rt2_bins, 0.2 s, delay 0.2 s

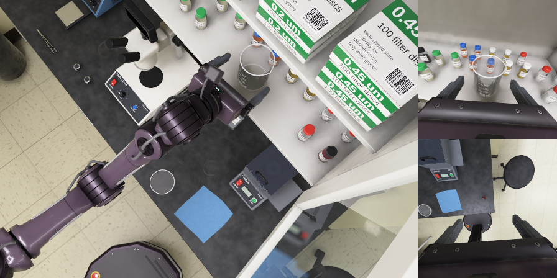R 540 -226 366, 0 0 -100, 0 -100 0, 110. L 758 187 638, 88 10 -46, 11 -99 0, 102. Camera 489 -17 1400, 16 18 -97, 77 -64 0

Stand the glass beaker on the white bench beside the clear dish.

0 128 128 128 128 128 128 0 141 130 125 128 128 128 19
